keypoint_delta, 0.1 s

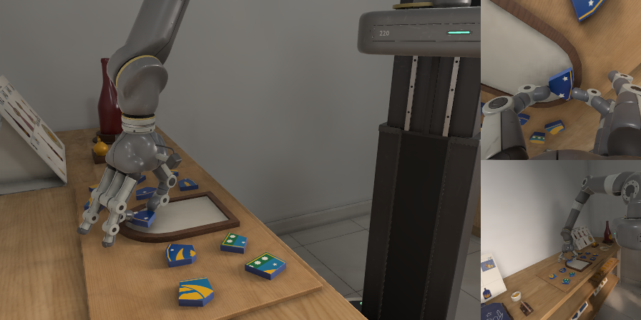R -205 344 710, -8 100 3, -61 -2 -79, 35, tips 0 -30 158, 30 94 176, 0 28 160, -30 105 172. Camera 387, 0 31 95, 100 1 0

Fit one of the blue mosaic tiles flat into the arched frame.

R502504499488499490506499514t500506498i500500500m500491496r500503498
